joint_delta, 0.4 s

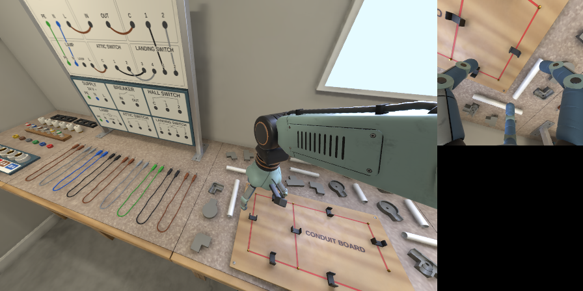R joints -24 -4 112 -6 62 -54, 342 142 114, 0 0 -100, 17 99 -1, 106, tips 0 -64 147, 52 30 147, -52 30 147. Torso joints 134. Base. Camera 70 224 543, 75 12 -65, 16 -99 0

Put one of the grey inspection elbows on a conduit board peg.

R468544464491492641469t500512500i484490500m516490500 B500500500
